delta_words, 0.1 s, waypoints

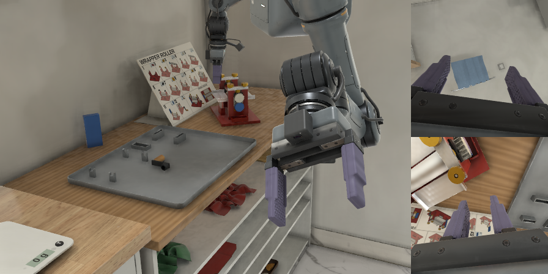R 27 462 1852, -6 100 1, -12 1 -99, 37. L 120 291 524, -11 54 -84, 81 -44 -39, 94. Base. Camera 1499, -1 35 94, 100 4 0

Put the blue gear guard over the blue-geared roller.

R left 50 down 3 near 21 cw 3 tipleft 1 open 33 L right 0 tipaway 0 B500500500
